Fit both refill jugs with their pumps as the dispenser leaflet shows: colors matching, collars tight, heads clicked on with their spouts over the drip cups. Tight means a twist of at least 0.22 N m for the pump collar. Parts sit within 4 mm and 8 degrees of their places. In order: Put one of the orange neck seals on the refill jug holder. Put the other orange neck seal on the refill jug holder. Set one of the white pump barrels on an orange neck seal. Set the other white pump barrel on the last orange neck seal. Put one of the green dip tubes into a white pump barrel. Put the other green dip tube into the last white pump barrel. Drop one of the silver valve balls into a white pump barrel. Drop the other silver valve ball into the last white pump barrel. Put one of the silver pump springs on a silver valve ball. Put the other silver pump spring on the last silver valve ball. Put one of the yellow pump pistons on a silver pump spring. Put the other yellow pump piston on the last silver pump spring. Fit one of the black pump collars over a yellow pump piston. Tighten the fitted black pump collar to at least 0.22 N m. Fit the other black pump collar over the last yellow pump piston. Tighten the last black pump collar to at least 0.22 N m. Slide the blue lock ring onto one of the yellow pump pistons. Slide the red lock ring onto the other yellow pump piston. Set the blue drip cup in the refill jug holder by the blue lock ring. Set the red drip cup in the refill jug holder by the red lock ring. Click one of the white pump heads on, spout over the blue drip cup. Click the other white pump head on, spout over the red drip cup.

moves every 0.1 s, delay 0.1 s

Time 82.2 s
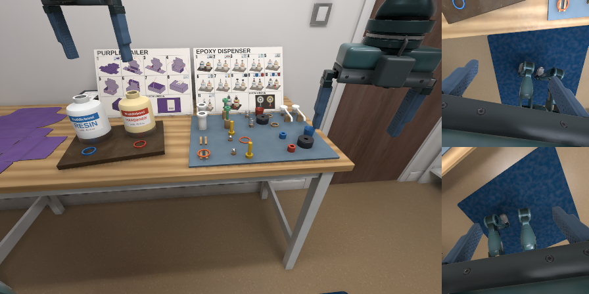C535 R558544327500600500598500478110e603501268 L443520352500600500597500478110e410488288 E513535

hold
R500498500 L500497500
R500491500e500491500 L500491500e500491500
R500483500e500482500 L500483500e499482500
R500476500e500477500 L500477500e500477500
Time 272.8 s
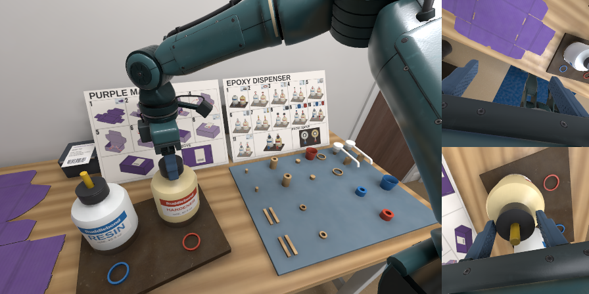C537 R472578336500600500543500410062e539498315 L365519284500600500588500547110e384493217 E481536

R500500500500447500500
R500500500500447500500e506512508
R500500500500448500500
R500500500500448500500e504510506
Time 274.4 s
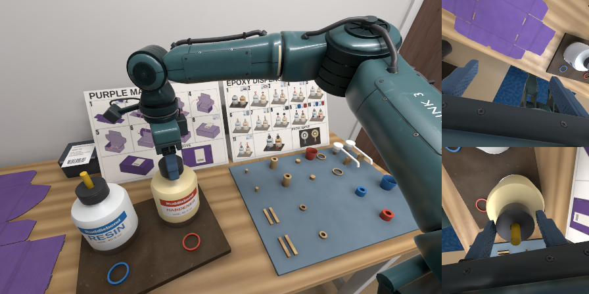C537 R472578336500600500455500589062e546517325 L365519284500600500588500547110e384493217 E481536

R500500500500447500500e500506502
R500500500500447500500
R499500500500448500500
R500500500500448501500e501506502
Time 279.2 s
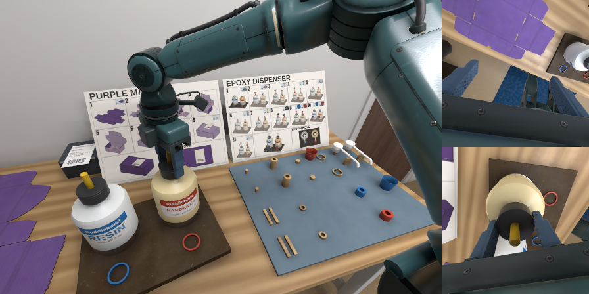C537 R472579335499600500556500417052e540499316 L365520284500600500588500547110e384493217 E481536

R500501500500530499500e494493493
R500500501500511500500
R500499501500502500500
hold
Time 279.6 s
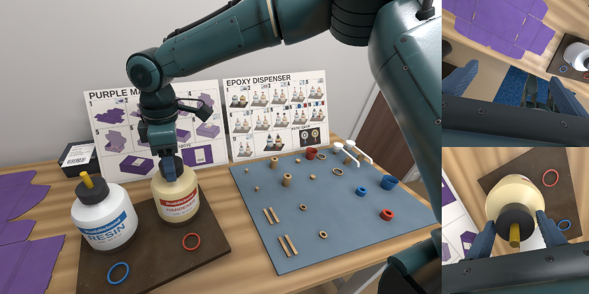C537 R472579335500600500521500402062e539497314 L365519284500600500588500547110e384493217 E481536

hold
hold
R500500499500478500500
R500500499500456500500e506510508
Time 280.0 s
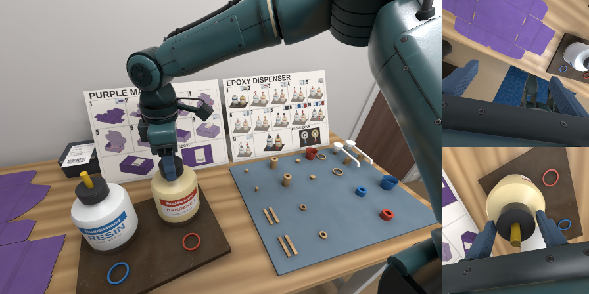C537 R472578336500600500525500403062e539497314 L365519284500600500588500547110e384493217 E481536

R500500500500448500500
R500500500500447500500e506512509
R500500500500447501500
R500500500500447500500e505511507
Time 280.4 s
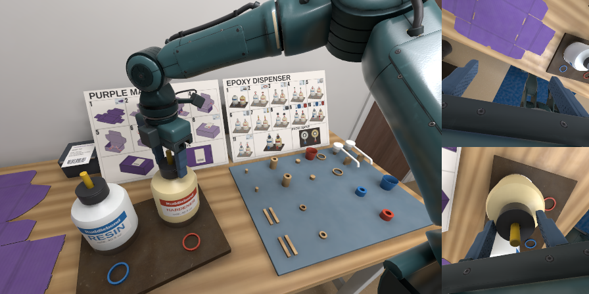C537 R472579335500600500586500449062e542503318 L365519284500600500588500547110e384493217 E481536

R500501501500448500500
R499500500500448500500e503510506
R500500500500448500500
R500500500500447500500e503510505
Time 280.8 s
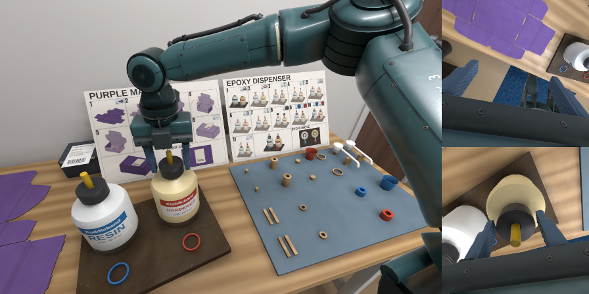C537 R472579336500600500594500535062e544509322 L365520284500600500588500547110e384493216 E481536

R500500500500447500500
R500500500500447500500e503509504
R500500500500448500500
R500500500500448500500e502508503
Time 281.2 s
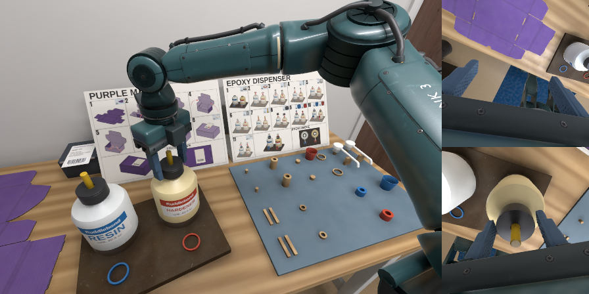C537 R472579336500600500549500587062e545512324 L365520284500600500588500547110e384493216 E481536

R500501500500448500500
R500500500500447501500e502508503
R500500500500447501500
R500500500500448500500
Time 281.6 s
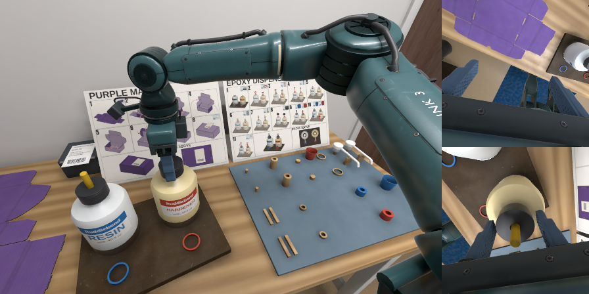C537 R472579336499600500463500593062e546517325 L365519284500600500588500547110e384493217 E481536

R500500500500448500500e500506502
R500500500501447500500
R500500500501447500500
R500500500500447500500e501507502
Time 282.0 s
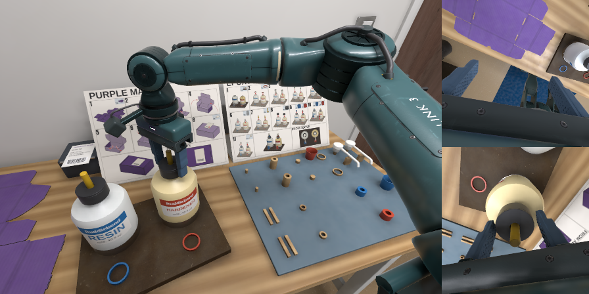C537 R472579336500600500412500548062e546519326 L365519284500600500588500547110e384493217 E481536

R500500500500448501500
R500500500500448501500e501506502
R500500500500448500500
R500500500500447500500e499505501
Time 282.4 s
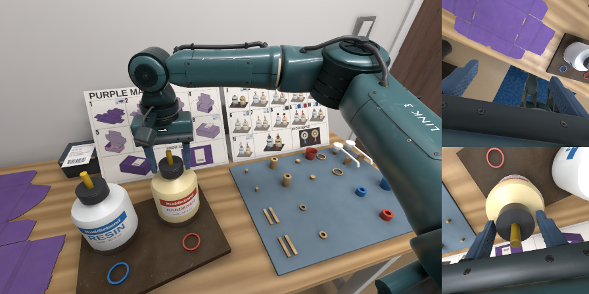C537 R472579336499600500407499462062e546523327 L365519284500600500588500547110e384493217 E481536

R500501499500447500500
R500500500500451500500
R500500500500469501500
R500500500
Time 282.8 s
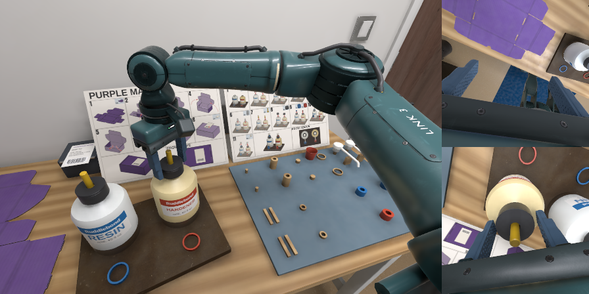C537 R472578336500600499448499415062e546525328 L365519284500600500588500547110e384493217 E481536

R500500500500499500500
R500500500500500500486
hold
hold
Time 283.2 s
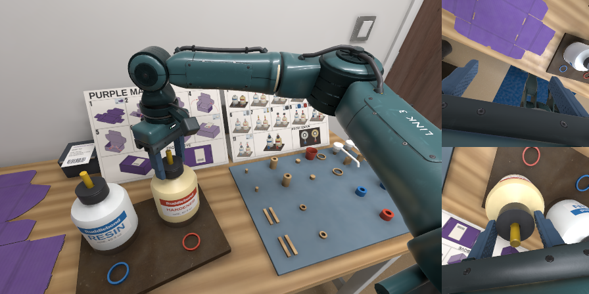C537 R472579336499600499452499412053e547526328 L365519284500600500588500547110e384493217 E481536

hold
hold
R500500500500500500493
R500500500500500500504
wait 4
R500500500500522499500e498494499
R500500500500543499500
R500500500500551499500e500492498
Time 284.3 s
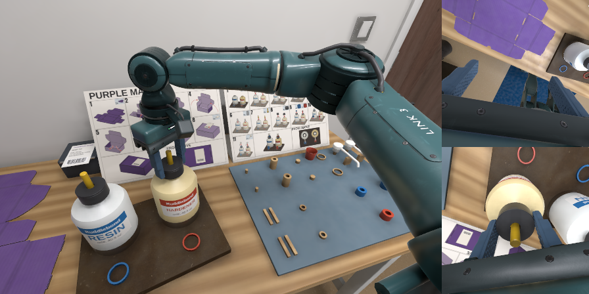C537 R472579336500600499427499432053e546525328 L365520284500600500588500547110e384493217 E481536

R500500500500551499500
R500500500500551499500
R500500500499551499500e499493498
R500500500499552499500
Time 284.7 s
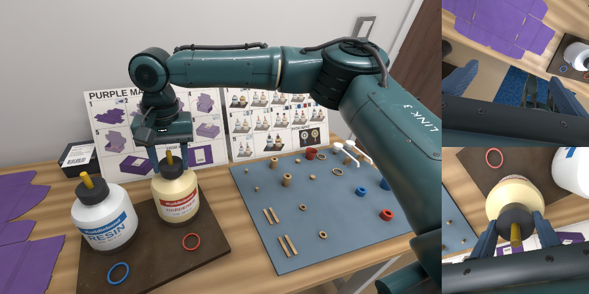C537 R472579336499600499400499502053e546522327 L365519284500600500588500547110e384493217 E481536

R500500500500552499500
R499500500499551499500e497493498
R499500500499551499500
R499500500499551499500e497491497
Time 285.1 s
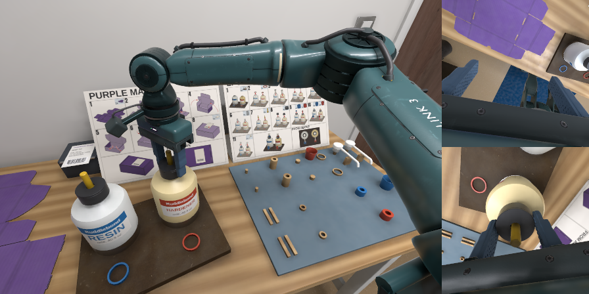C537 R472579336499600499424499565053e546520327 L365519284500600500588500547110e384493217 E481536

R499500500499551499500
R499500500499551499500
R499500500498552499500e497492497
R499500500498552499500
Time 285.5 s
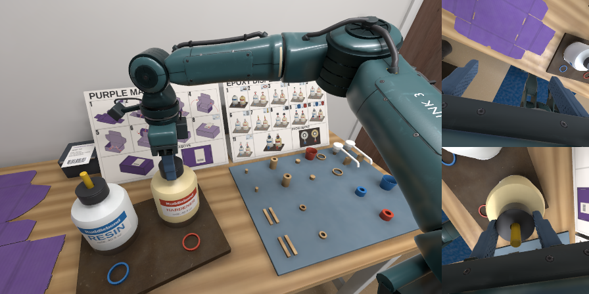C537 R472579336499600500500500600053e546516325 L365519284500600500588500547110e384493217 E481536

R499500500499551500500e498491496
R499500500499551500500
R499500500499551500500e498491496
R499500500499551500500
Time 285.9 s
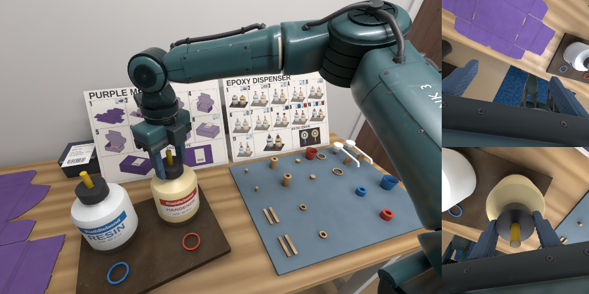C537 R472579336500600500563500578053e545513324 L365519284500600500588500547110e384493217 E481536

R499500500499551500500e498489495
R499500500499552500500
R499500500500550500500
R499500500500539500500e498491495
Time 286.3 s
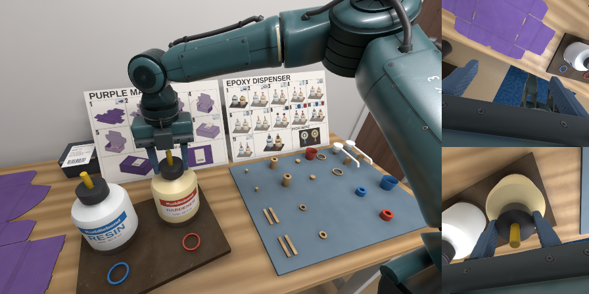C537 R472579335499600500600501503053e544507321 L365519284500600500588500547110e384493217 E481536

R499500500500527500500
R499500500500522500500
R500500500500521500500
R500500500500521500500
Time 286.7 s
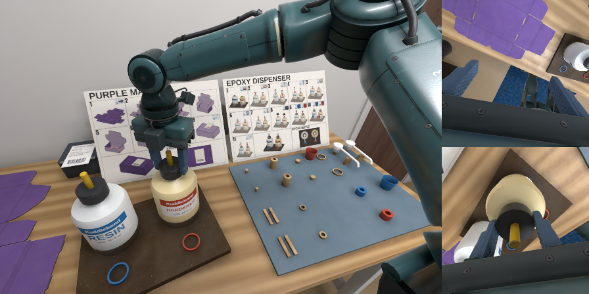C537 R472579335499600500595501470053e543505320 L365519284500600500588500547110e384493217 E481536

R500500500500522500500e497494496
R499500500500522500500
R499500500500521500500
R500500500499521500500
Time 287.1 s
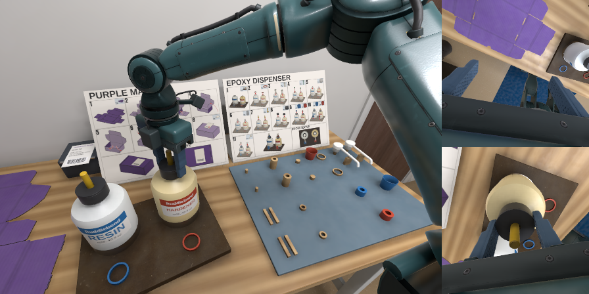C537 R472579335499600500578501438053e542503318 L365519284500600500588500547110e384493217 E481536

R500500500499520500500
R500500500500499500500
hold
hold
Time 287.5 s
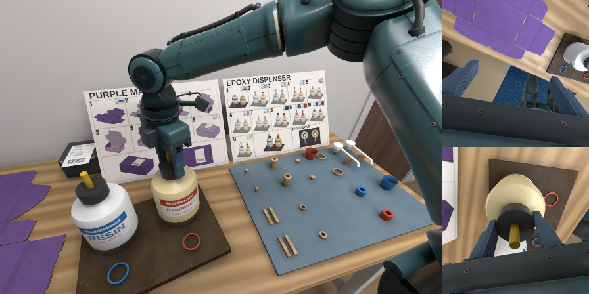C537 R472579335499600500573500431053e542503318 L365519284500600500588500547110e384493217 E481536

hold
hold
R499500499500503500500
R499500499500508500500
hold
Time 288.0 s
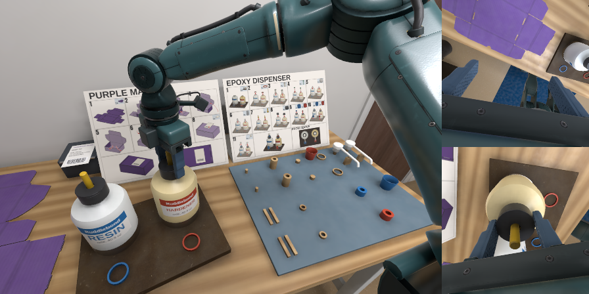C537 R472579335499600500571500430053e542503318 L365519284500600500588500547110e384493217 E481536

R499500500500504500500
hold
hold
R500500500500501500511
hold
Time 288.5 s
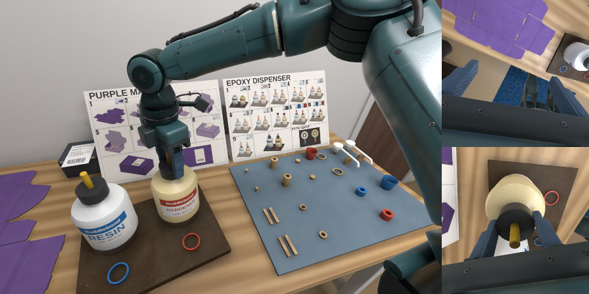C537 R472579335499600500568500427053e542502318 L365519284500600500588500547110e384493217 E481536

hold
hold
R500493500
R500480500e502490494
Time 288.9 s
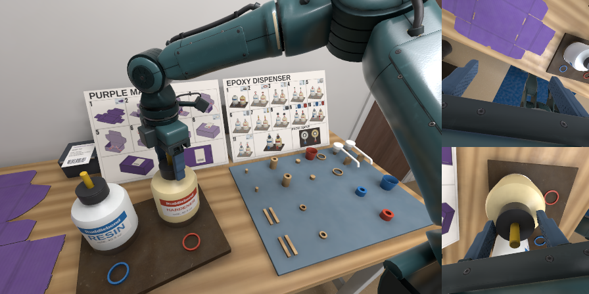C537 R472579335499600500568500427064e542502318 L365519284500600500588500547110e384493217 E481536

R503467500e506485491
R507459501500498500500e510485491
R519465503500495500496e521488494
R536480504500492500500e536493497
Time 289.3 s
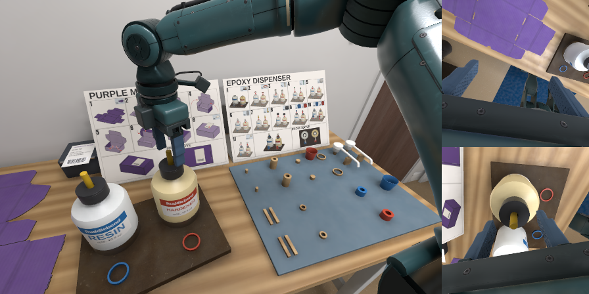C537 R474564336499600500569501428062e547496315 L365519284500600500588500547110e384493217 E481536

R548495506500491500500e546499499
R552505507500490500500e548505499
R551511507500490500495e547509498
R550515506500490499500e545512497
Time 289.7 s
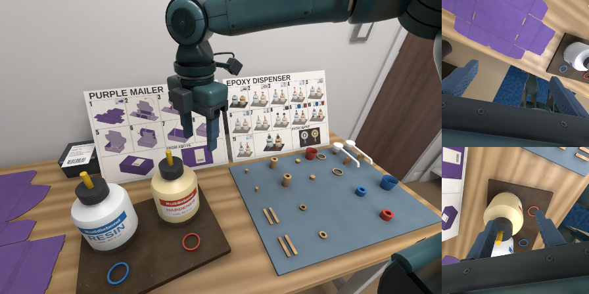C537 R495563338499600500579501438056e568497314 L365519284500600500588500547110e384493217 E481536

R550517506500489499497e543514495
R549519507500489499500e542516493
R549520507500490499497e543525494
R549520506500490500500e543531493
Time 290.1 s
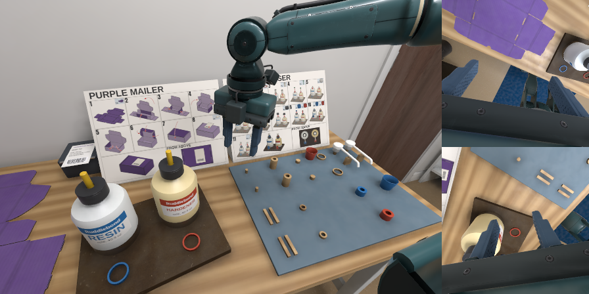C537 R514570341499600500587501450052e582502312 L365519284500600500588500547110e384493217 E481536

R549520506499490500497e540530489
R548519506500490499500e538533486
R548519506500490499497
R549520507500490500500
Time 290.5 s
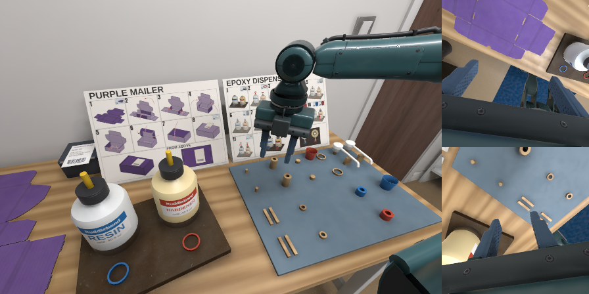C537 R535578343499600500593501464046e601516307 L365519284500600500588500547110e384493217 E481536

R549520507500490500497
R548520506500489499500
R548519506500489499500
R548520507500490499500
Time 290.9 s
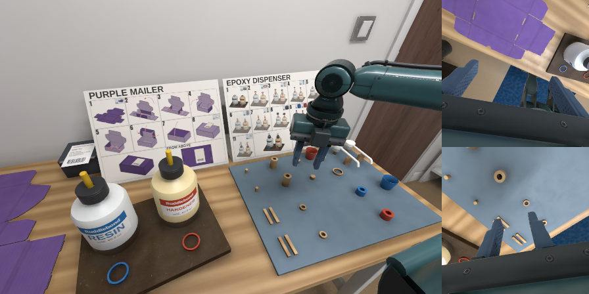C537 R556587346499600500598501480040e614528298 L365519284500600500588500547110e384493217 E481536

R549520507500490500500
R549520506501490500500
R548520506501490499500
R548520507500490499500
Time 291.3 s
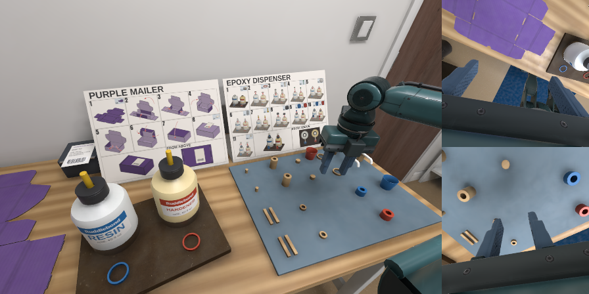C537 R578596349499600500600501495040e622538288 L365519284500600500588500547110e384493217 E481536

R546520507500491500500
R541519506
R534516504501498499500
R527513504
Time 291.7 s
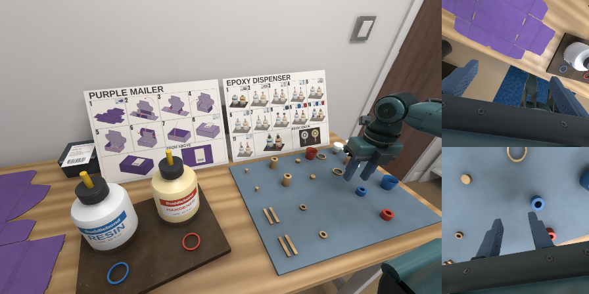C537 R600605352500600500600501507040e625543281 L365519284500600500588500547110e384493217 E481536

R518508503
R508503501500500500500
R501501500
hold
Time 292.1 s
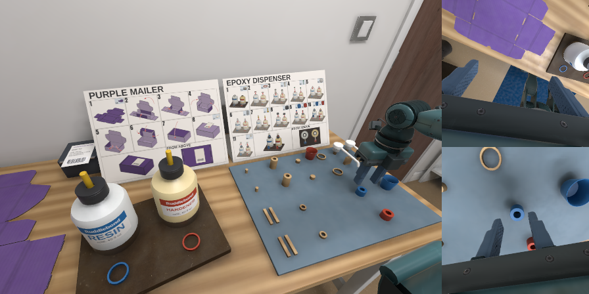C537 R606608352500600500600500508040e625543281 L365519284500600500588500547110e384493217 E481536

hold
hold
R501509499
R502518498500499499500
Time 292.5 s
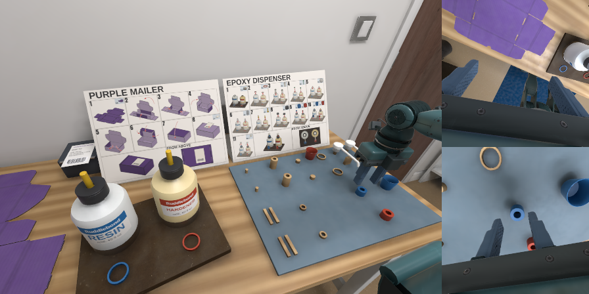C537 R606608352500600500600500508040e625543281 L365519284500600500588500547110e384493217 E481536

R502520498
R501516499
R500510500
R500505500
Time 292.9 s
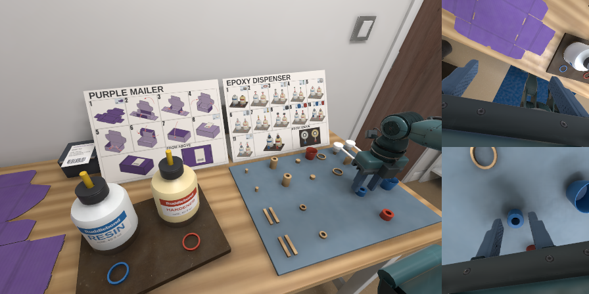C537 R607616352501600500600499508040e625543281 L365519284500600500588500547110e384493217 E481536

hold
hold
R499500500500500500480
hold
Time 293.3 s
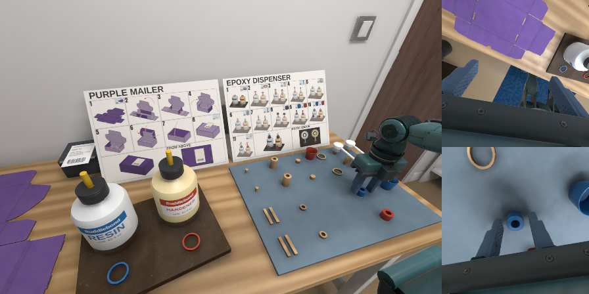C537 R607617352501600500600499508040e624543282 L365519284500600500588500547110e384493217 E481536

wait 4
R500500500500500500493
R500500500500500500504
hold
hold
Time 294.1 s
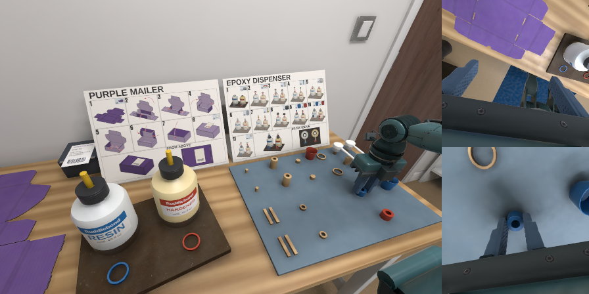C537 R607617352501600500600499508024e624543282 L365519284500600500588500547110e384493217 E481536

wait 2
R496488499
R489476497500499500500
R475474494500497500500
R461477492500496500500
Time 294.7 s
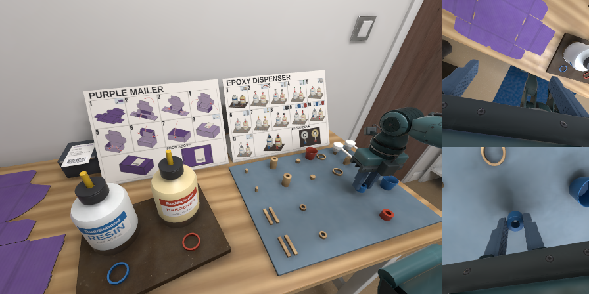C537 R603611351501600500600499510024e625544281 L365519284500600500588500547110e384493217 E481536

R454477491500496500500
R452477491499496500500
R451478490499496501500
R451479490499496501500
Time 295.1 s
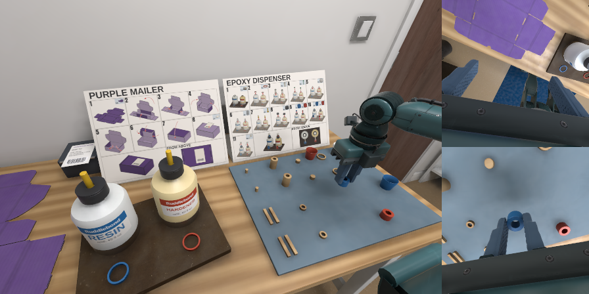C537 R583601347501600500599499516024e624542284 L365519284500600500588500547110e384493217 E481536

R451479490500496500500
R451479491500495500500
R451479490499495500500
R451479490499496500500
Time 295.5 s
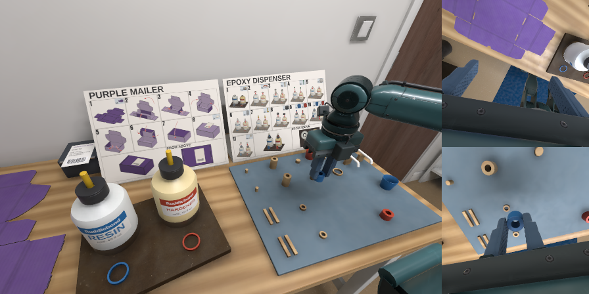C537 R561591343501600500597499522024e619536293 L365519284500600500588500547110e384493217 E481536

R450479490500496501500e477479526
R450479490500496501500e473477526
R451479491500496500500e470478526
R451479490500495500500e467479525
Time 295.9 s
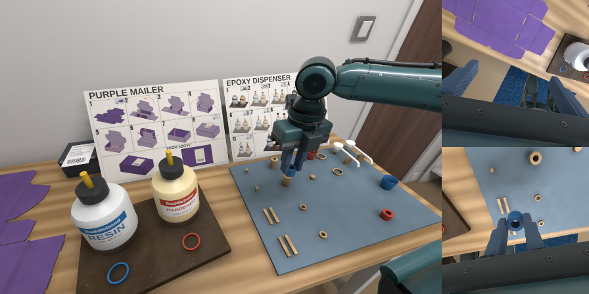C537 R539582339501600500596499528024e608528305 L365519284500600500588500547110e384493217 E481536

R451479490500495501500e464479522
R451479491500496501500e462479520
R451479491499496501500e459480518
R450479490499496500500
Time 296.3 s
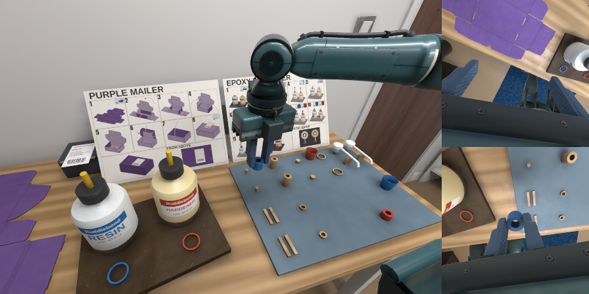C537 R518573335501600500594499535024e592518315 L365519284500600500588500547110e384493217 E481536

R451480490500496500500
R451480490500495501500
R450481490500495501500e454485506
R449483490500496501500e451485503
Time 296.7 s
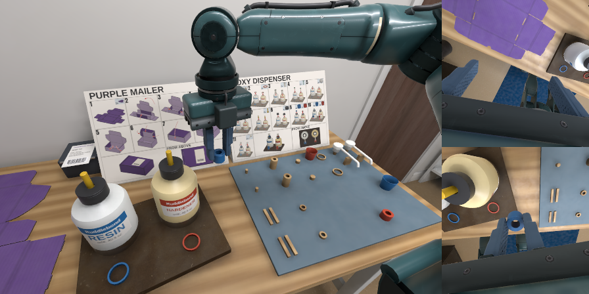C537 R496564330501600500591500541024e572511321 L365519284500600500588500547110e384493217 E481536

R448486490500496500500e450489501
R448489490500496500500e449493498
R447493490501496501500e449497496
R447496490501495501500e449500493
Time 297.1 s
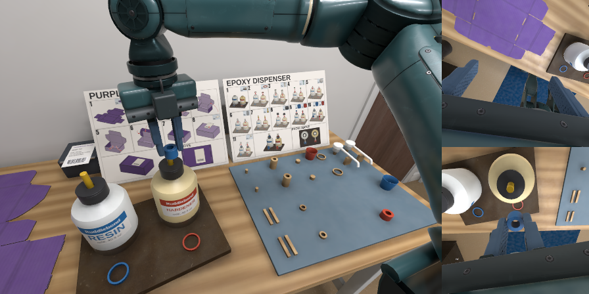C537 R473558326501600499589499546024e550506321 L365519284500600500588500547110e384493217 E481536

R447499490500495501500e448502490
R447501490500496501500e448505487
R451502491e451507485
R456503492e456508483
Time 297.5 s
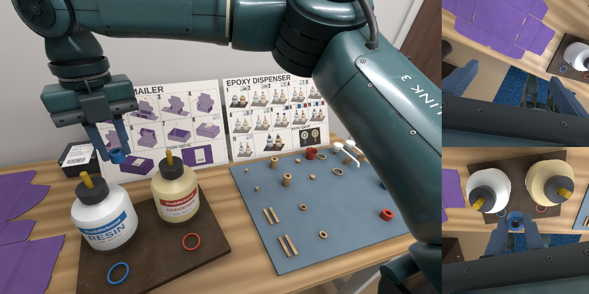C537 R450557321501600499586500552024e527507316 L365519284500600500588500547110e384493217 E481536

R465505494e465508484
R475505496
R487503499
hold
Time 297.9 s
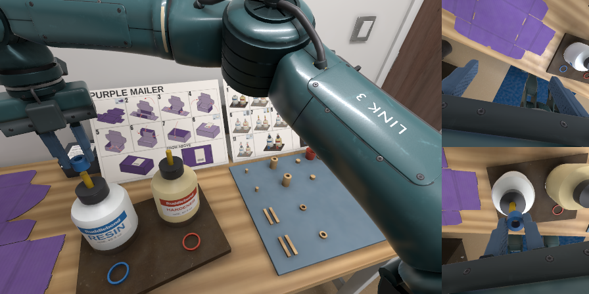C537 R436559318500600500586500552024e511510309 L365519284500600500588500547110e384493217 E481536

hold
hold
R500501500
R499502501
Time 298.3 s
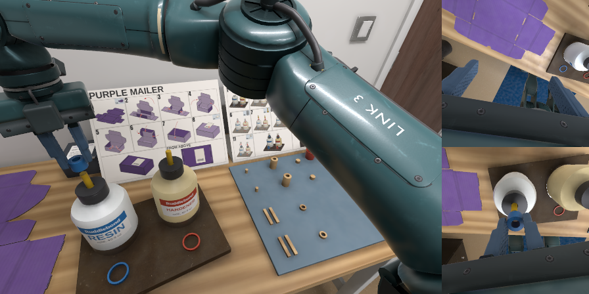C537 R436559319500600500586500552024e510510309 L365519284500600500588500547110e384493217 E481536

R498504502
R498505502
R499505501
R500504500
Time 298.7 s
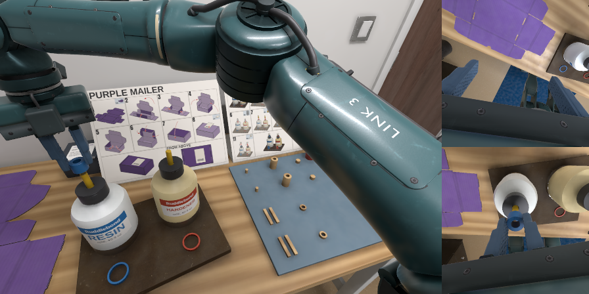C537 R435561319500600500586500552024e509512309 L365519284500600500588500547110e384493217 E481536

R501504500
R500504500
R500503500
R500503500
